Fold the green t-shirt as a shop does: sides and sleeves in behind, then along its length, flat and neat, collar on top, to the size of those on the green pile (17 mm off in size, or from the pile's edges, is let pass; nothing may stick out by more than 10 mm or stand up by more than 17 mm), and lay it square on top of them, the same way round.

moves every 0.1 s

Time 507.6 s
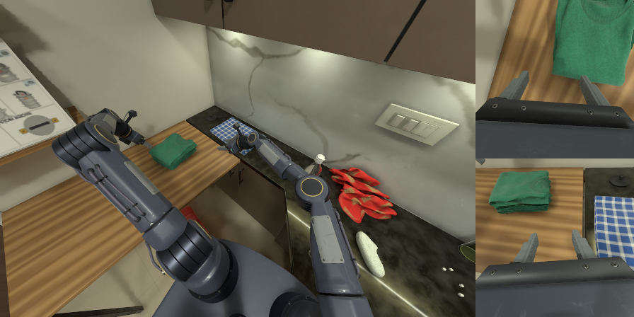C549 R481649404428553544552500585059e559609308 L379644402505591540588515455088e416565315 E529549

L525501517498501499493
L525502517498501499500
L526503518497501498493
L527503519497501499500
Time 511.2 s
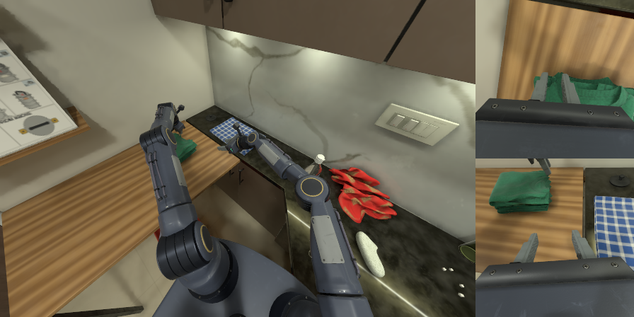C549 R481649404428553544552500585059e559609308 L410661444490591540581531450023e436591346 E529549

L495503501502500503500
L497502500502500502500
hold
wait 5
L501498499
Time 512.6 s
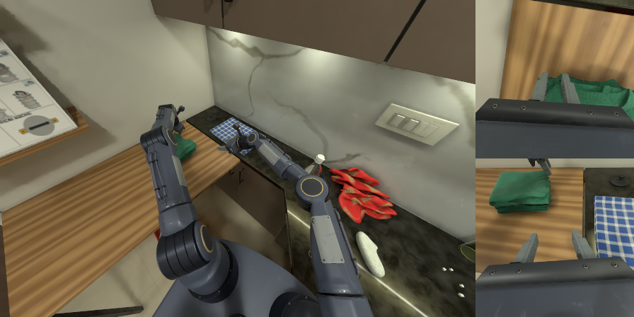C549 R481649404428553544552500585059e559609308 L409662445488590542580534451023e436592346 E529549

L500503498
L500503498
L501503498
L500503498500500501500
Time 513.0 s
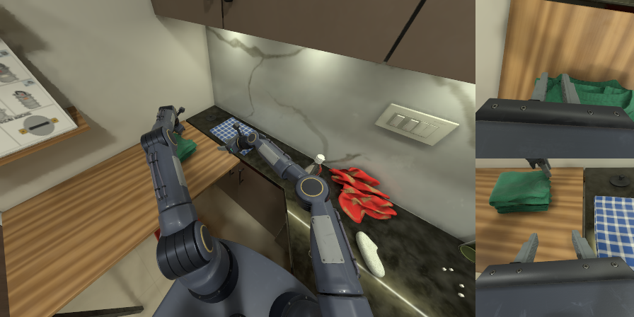C549 R481649404428553544552500585059e559609308 L408664445488590542580534451023e436592346 E529549

L500504498
L501503499
L500502499
L500501498500500500492
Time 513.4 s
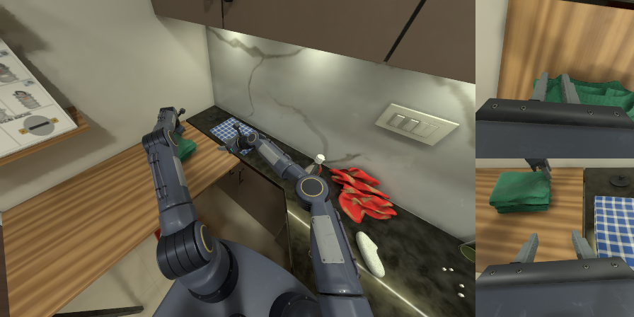C549 R481649404428553544552500585059e559609308 L408666446487590542580534451023e436594347 E529549

L500501498
L500500498
L499500498
hold
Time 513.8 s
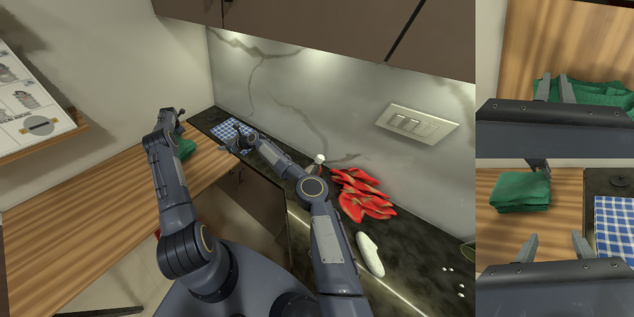C549 R481649404428553544552500585059e559609308 L408666445487590542580534451015e436594347 E529549

L499499499
L499499499500500500496
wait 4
L500499498
hold
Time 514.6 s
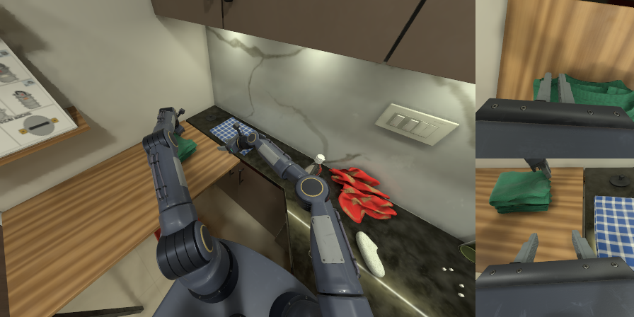C549 R481649404428553544552500585059e559609308 L407666446487590542580534451011e436595347 E529549

L499499498
L499499499500500500494
L499499499500500500494
L499499499500500500494
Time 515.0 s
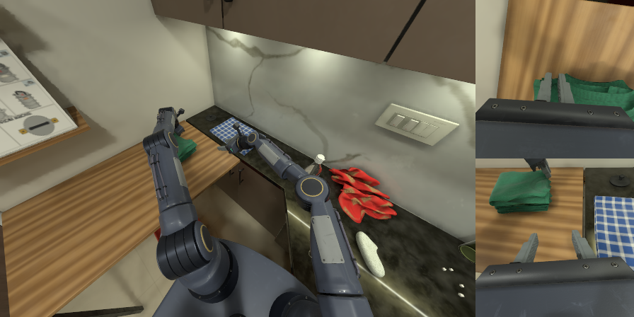C549 R481649404428553544552500585059e559609308 L407666446487590542580534450003e436596347 E529549

L499499499
hold
L500498498
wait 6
L501499498
hold
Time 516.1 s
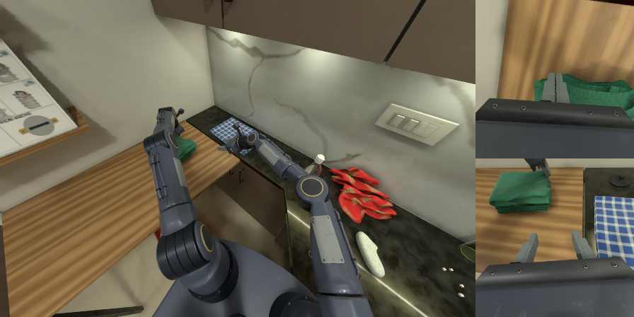C549 R481649404428553544552500585059e559609308 L406667446488590541580534450001e436597347 E529549

L501500498
L502500497
hold
L503499497
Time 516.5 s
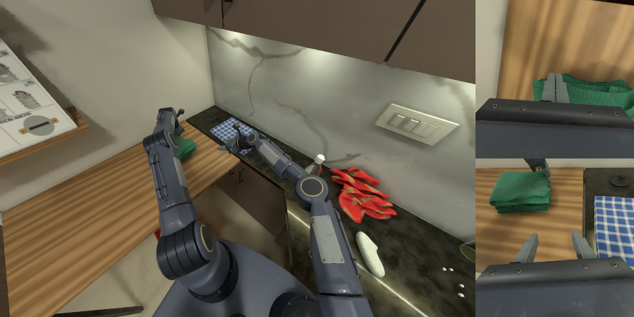C549 R481649404428553544552500585059e559609308 L407667446487590542580534450001e436596347 E529549

L503499497
L504499496
L504499496
L504499496
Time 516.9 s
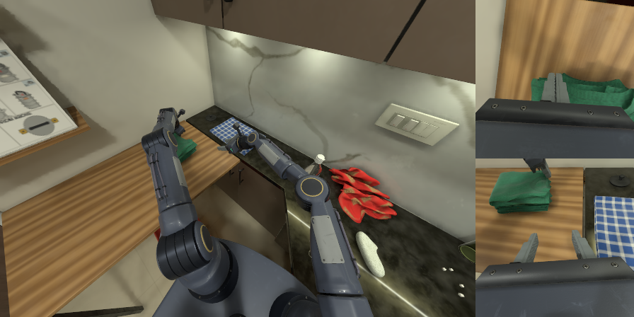C549 R481649404428553544552500585059e559609308 L408667445488590542580534451001e436594347 E529549

L504499496
L504499496
L504499496
L504499496
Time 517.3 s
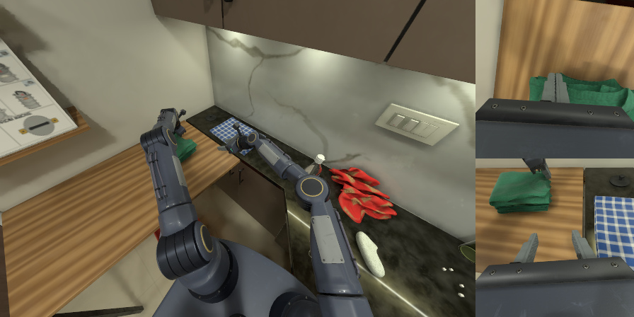C549 R481649404428553544552500585059e559609308 L410667444488590542580534450001e436592346 E529549

L503499496
L503499496
L503499496
L503499497
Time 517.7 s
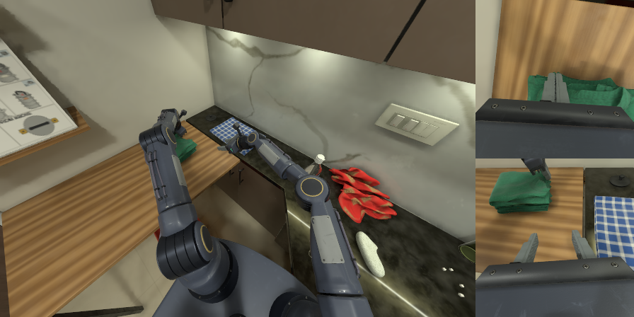C549 R481649404428553544552500585059e559609308 L411667443487590542580534451001e436590346 E529549

hold
hold
hold
L500496498
L500494499
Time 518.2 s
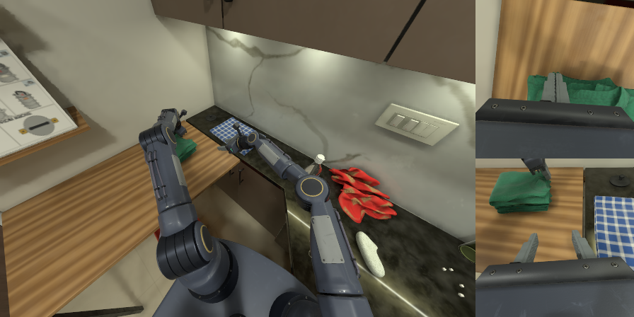C549 R481649404428553544552500585059e559609308 L411666443488590541580534450001e436589345 E529549

L500493499
L500493499
L500492499
L500493499501500500508
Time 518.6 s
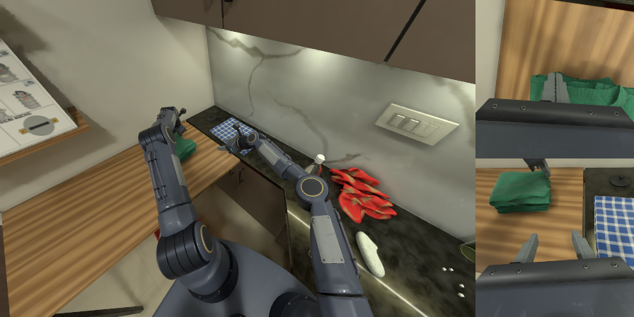C549 R481649404428553544552500585059e559609308 L411664443488590542580534450001e436589345 E529549

L501494498500500499500
L502494498500500497519
L503494498500500495500
L503494497499500494520
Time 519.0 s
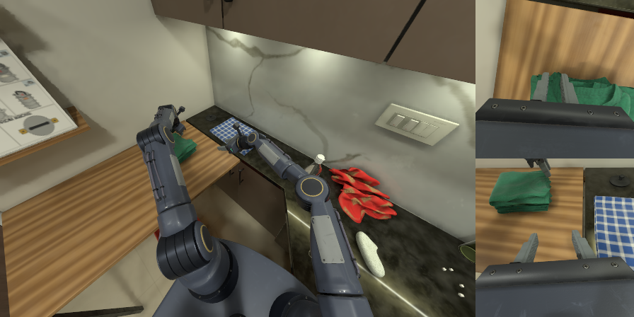C549 R481649404428553544552500585059e559609308 L411662443493591541582529450026e435588345 E529549

L504494496499500494500
L505494497500501493515
L505494497500501492500
L504495496499500492516
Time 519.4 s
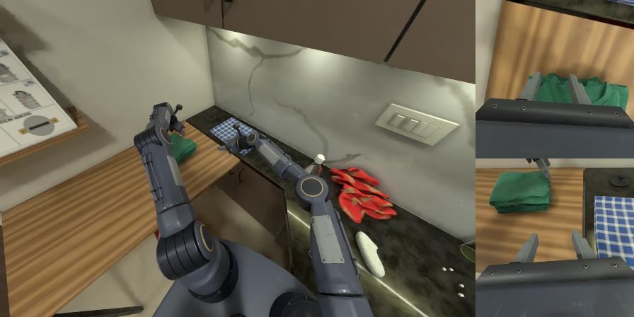C549 R481649404428553544552500585059e559609308 L413660442503591540584520449055e433590344 E529549

L505495497499500493500
L506495497499501493514
L505495497499501493500
L504496496499500492512
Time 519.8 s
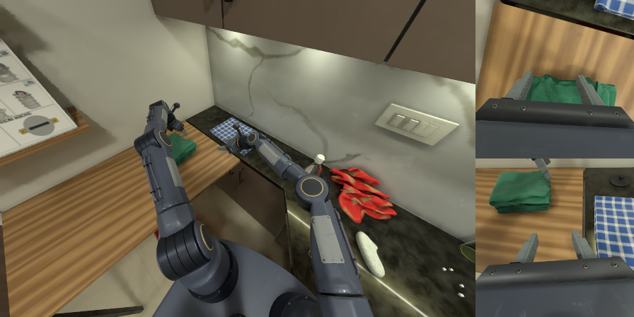C549 R481649404428553544552500585059e559609308 L415658442513591539585510449083e432593344 E529549

L505498496500500493500
L505498497500501494508
L504497497499501495500
L503498497499500496500
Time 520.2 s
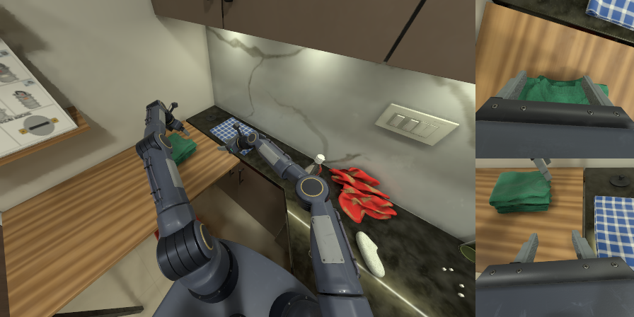C549 R481649404428553544552500585059e559609308 L417658441521590537585502448096e431597345 E529549

hold
L501499498500500499500
hold
hold
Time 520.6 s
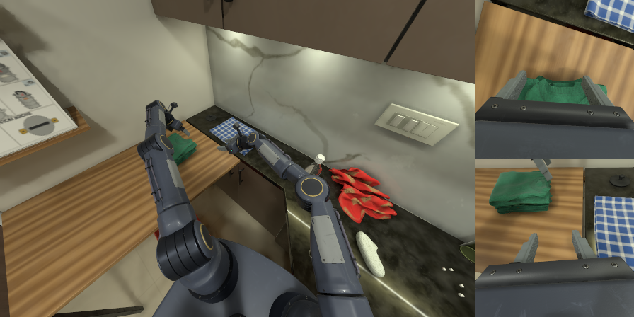C549 R481649404428553544552500585059e559609308 L417658441523590537585500448096e431599346 E529549

L501500497501499500497
L501502496501498500493
L501503495
L502503496501498501490
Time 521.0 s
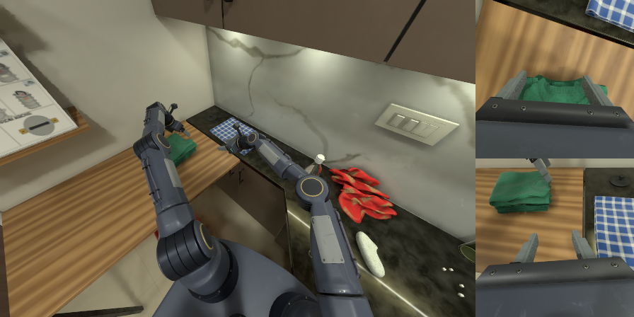C549 R481649404428553544552500585059e559609308 L417660441522590538586500450092e430596344 E529549

L502503496
L501503496500498500497
L501503496500498500500
L501504496500498500500
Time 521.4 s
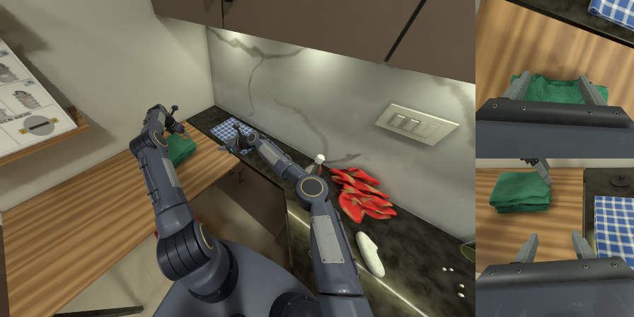C549 R481649404428553544552500585059e559609308 L418662440520590539588501452083e429593343 E529549

L501502497
L500502498
L500502498
L501502498
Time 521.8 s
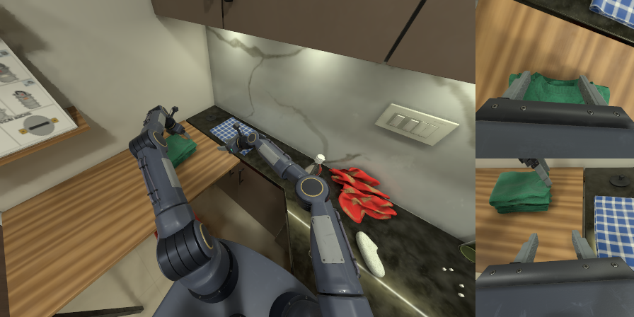C549 R481649404428553544552500585059e559609308 L417663439520590539588501453083e428593343 E529549

L501502498
L501503498
L500504498
L500503499
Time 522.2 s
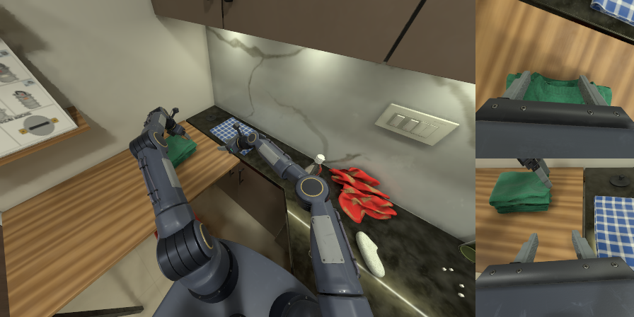C549 R481649404428553544552500585059e559609308 L417665439520590539588501453083e428594343 E529549

L501503499
L501502498
L501502498
L500501498
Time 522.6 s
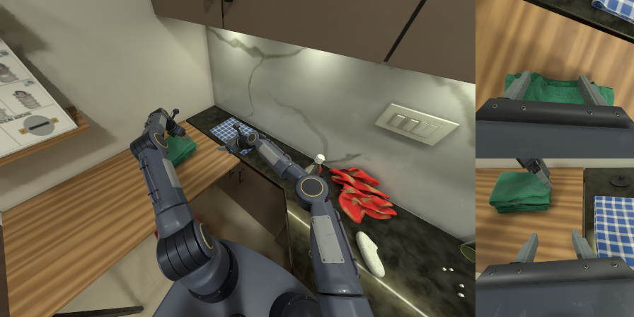C549 R481649404428553544552500585059e559609308 L417667440520590539588501453083e428595343 E529549

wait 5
L501500498
hold
L501500498
L501501498500500500494
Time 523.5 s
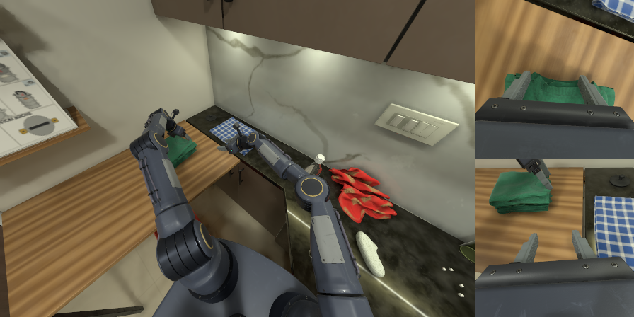C549 R481649404428553544552500585059e559609308 L417667440520590539588501453083e428595343 E529549

hold
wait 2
L500500498
hold
hold
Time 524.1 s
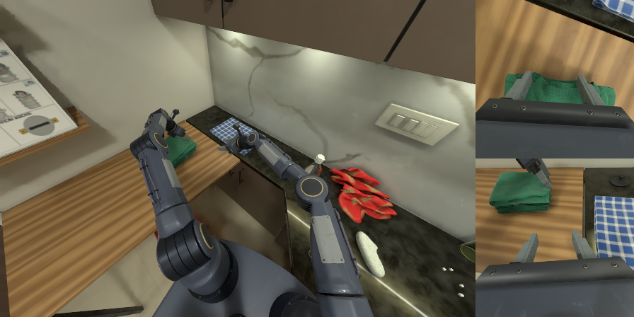C549 R481649404428553544552500585059e559609308 L417667440520590539588501453077e428595343 E529549

L501500498500500500496
hold
hold
L501500498500500500495
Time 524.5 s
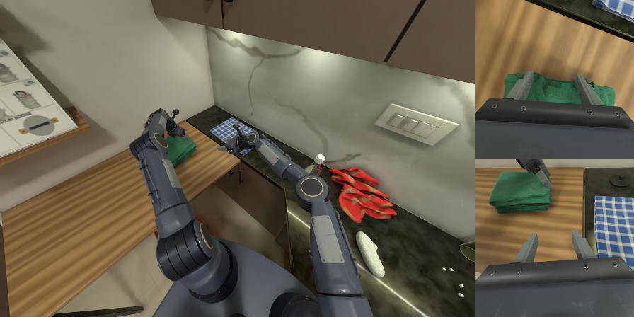C549 R481649404428553544552500585059e559609308 L417667440520590540588501453074e428595343 E529549

hold
hold
L500500498500500500496
hold
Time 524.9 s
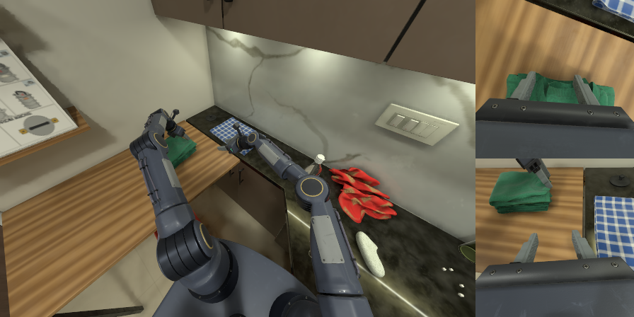C549 R481649404428553544552500585059e559609308 L417667440520590540588501453065e428595343 E529549

L501500497500500500495
hold
hold
L500500498
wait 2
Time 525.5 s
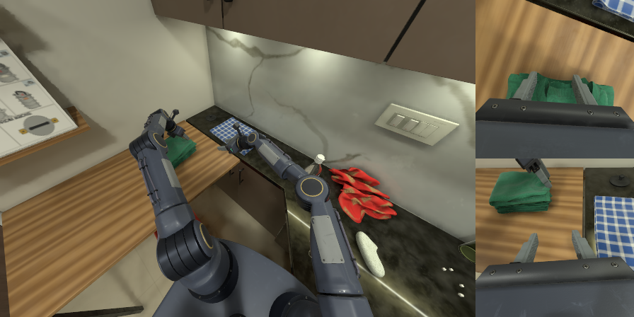C549 R481649404428553544552500585059e559609308 L417667439520590540588501453060e428594343 E529549

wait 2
L501500498500500501494
hold
L500500497500500500500
hold
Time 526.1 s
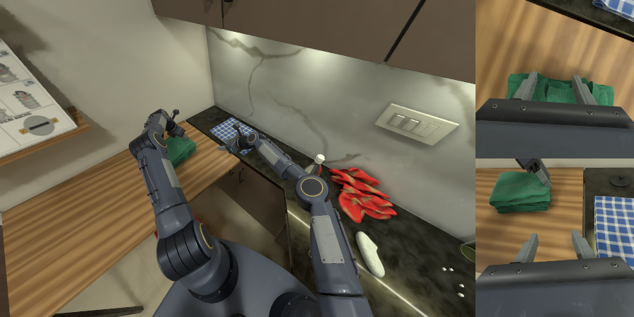C549 R481649404428553544552500585059e559609308 L417667439520590540588501453055e428594343 E529549

L500500498
hold
L501500498500500500496
hold
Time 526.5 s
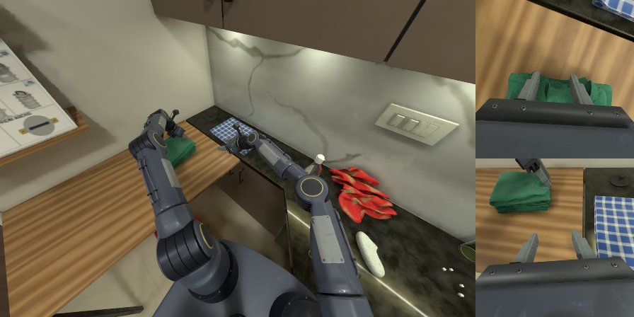C549 R481649404428553544552500585059e559609308 L417667439520590540588501453051e427594343 E529549

hold
hold
L500500498500500501494
hold
hold
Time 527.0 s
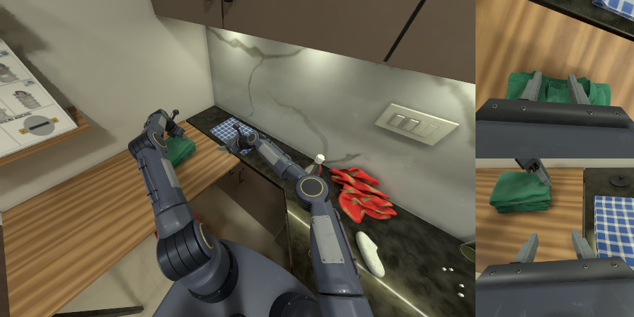C549 R481649404428553544552500585059e559609308 L417667439520590540588501453045e427594342 E529549

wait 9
L500499499
L500497499
L501496499
L501494499
L501493499
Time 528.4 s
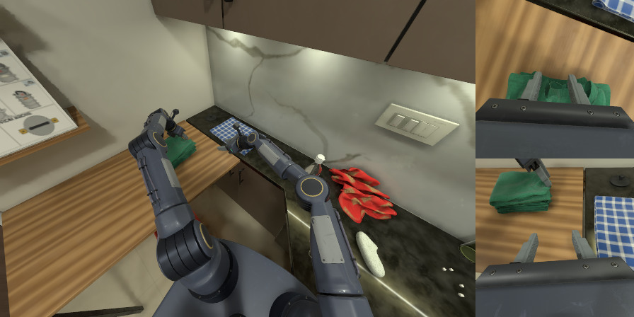C549 R481649404428553544552500585059e559609308 L417666439519590540588502453045e428593342 E529549

L501493499
L501494499
L501495499
L501494499499501500500
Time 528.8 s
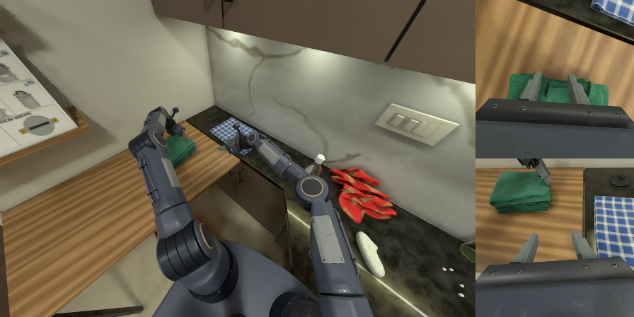C549 R481649404428553544552500585059e559609308 L417664439519590540588502453045e428593342 E529549

L501493499
L501492500499502500500
L501491500498502501500
L501491500498502501500
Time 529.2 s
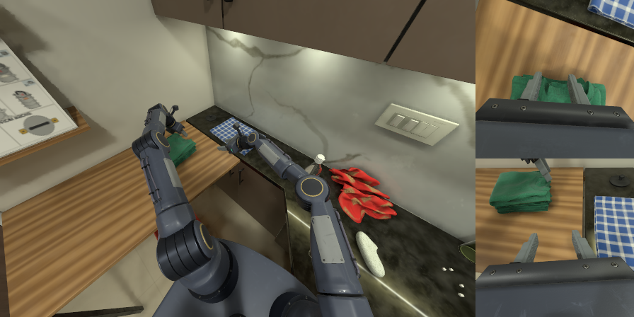C549 R481649404428553544552500585059e559609308 L417661440520591537587501451045e430595344 E529549

L502490501498502501500
L501490500498502501500
L502490500498502501500
L502492498
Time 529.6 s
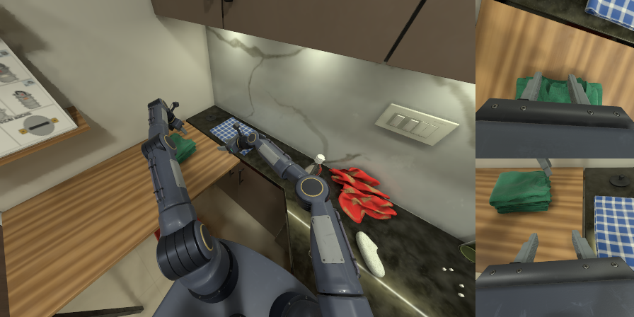C549 R481649404428553544552500585059e559609308 L418657441520592534586501448045e434602348 E529549

L502496497499501500500
hold
L502499497
hold
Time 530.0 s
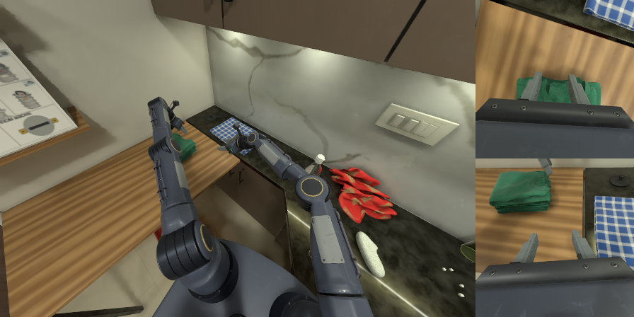C549 R481649404428553544552500585059e559609308 L418656441520592532585500448045e436606349 E529549

hold
hold
hold
L498495494499500501504e496488495
L496491489499500501510e490474492
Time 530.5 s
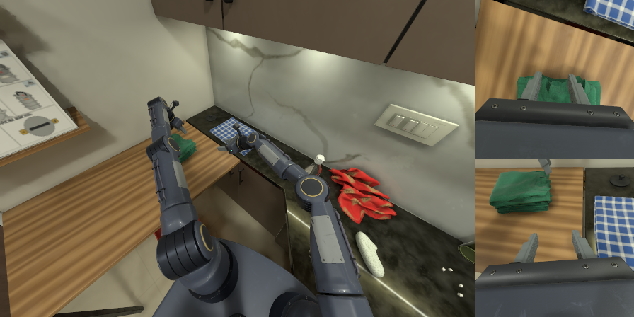C549 R481650404428553544552500585059e559610308 L417656440519593532585500447045e435605348 E529549

L495487485498500501500e490472488
L493488483497499502516e493479490
L493484484498500502500
L492484482497500502511
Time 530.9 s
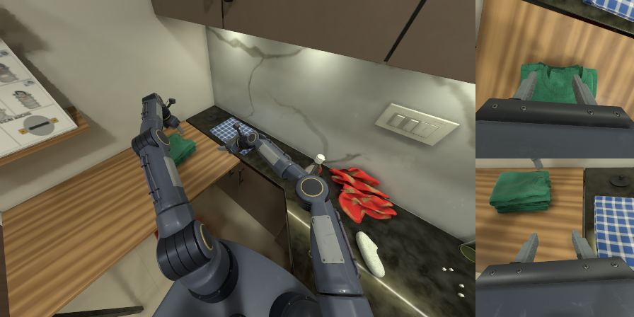C549 R481649404428553544552500585059e559609308 L414650434517594529585501448067e431592343 E529549

L491483481497500502500
L491483480497500502508
L490482479496500502500
L490482480496500502508
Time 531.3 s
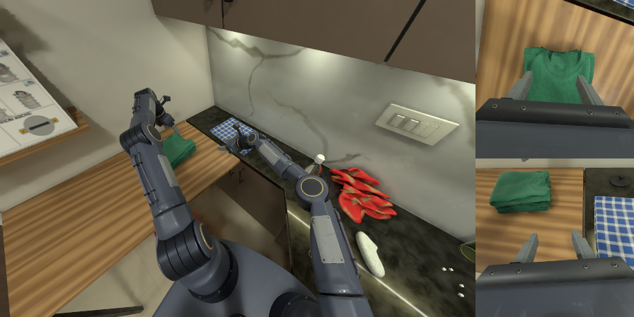C549 R481649404428553544552500585059e559609308 L409643426514596524585501448083e429583339 E529549

L490482480497500502500
L490482479497500502507
L490482480496500502500
L490482481496500502507
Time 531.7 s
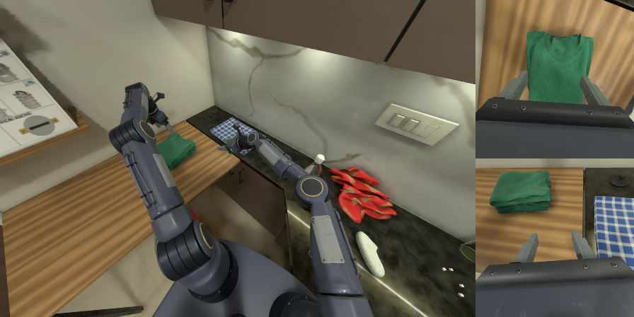C549 R481649404428553544552500585059e559609308 L405635419511598519585500448097e428576335 E529549

L491483482497500502500
L492484482497500502506
L493485483497500502500
L493487485497500501504
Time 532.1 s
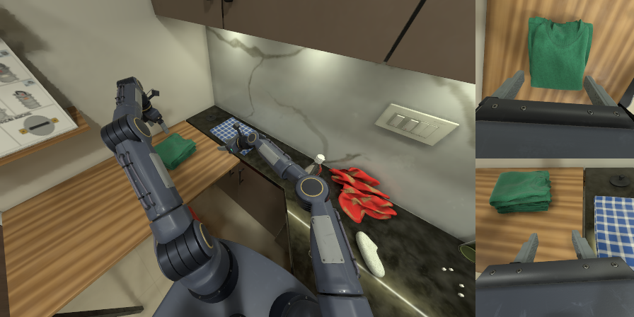C549 R481649404428553544552500585059e559609308 L401629412508599514585501448108e427571331 E529549

L493488487498500501500
L495490488498500501500
L498494492
hold
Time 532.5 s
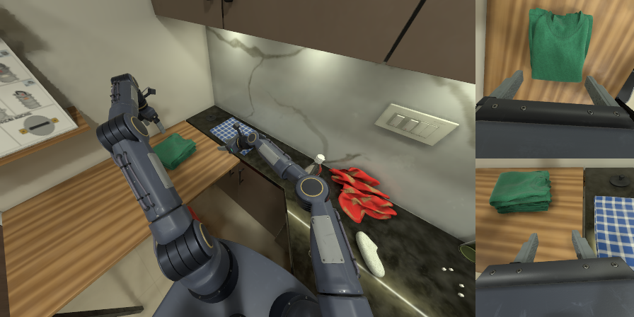C549 R481649404428553544552500585059e559609308 L399626408507599512585500448108e427569329 E529549

hold
hold
L503501502501500500500
L505504506502500499495
L506507510503501499500
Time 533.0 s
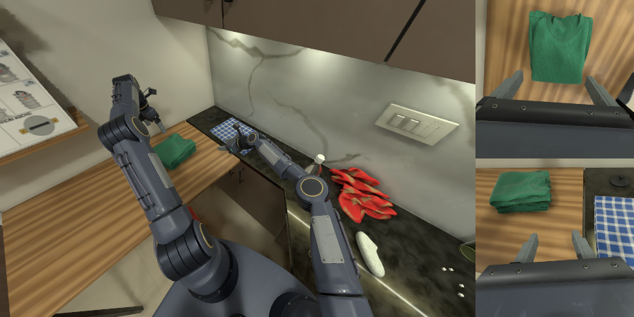C549 R481649404428553544552500585059e559609308 L400627410508599513585500448108e427570330 E529549

L507509511503501498491
L508511512503500498500
L508511514504500498495
L509512515504501498500
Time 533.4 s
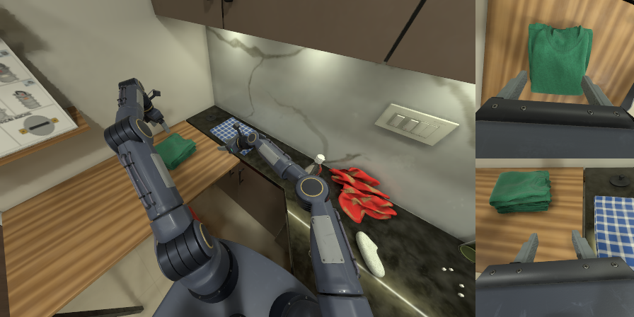C549 R481649404428553544552500585059e559609308 L403632416511598518585500447094e427574333 E529549

L510514515504501497496
L510516516504500497500
L509517516505500498495
L510518516505501498500
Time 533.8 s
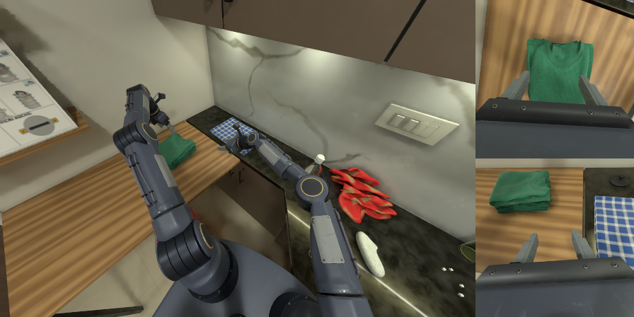C549 R481649404428553544552500585059e559609308 L407639424514596523585500447085e427580336 E529549

L510519516505501497496
L510519516504501497500
L509519516504500498496
L509519515504500498500
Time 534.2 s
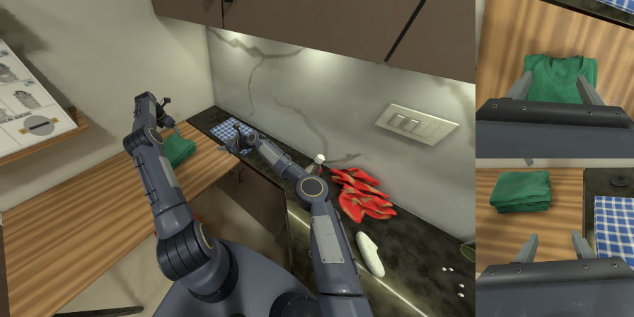C549 R481649404428553544552500585059e559609308 L411648432519594529584500446077e428588341 E529549

L508518513504500498497
L508518512504501498500
L507516511504501498500
L507514510503500498500
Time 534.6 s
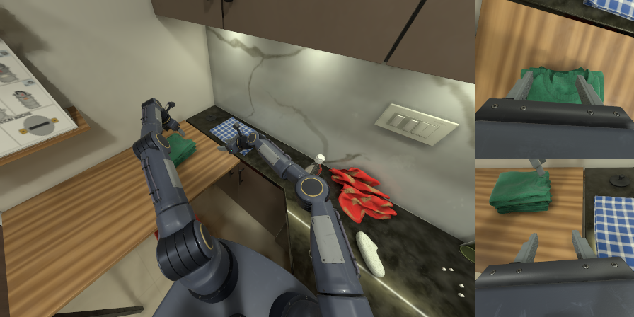C549 R481649404428553544552500585059e559609308 L414656438522592534583500445074e429597344 E529549

L506512508502500499500
L504507503
L502504499501500500497
L500502497
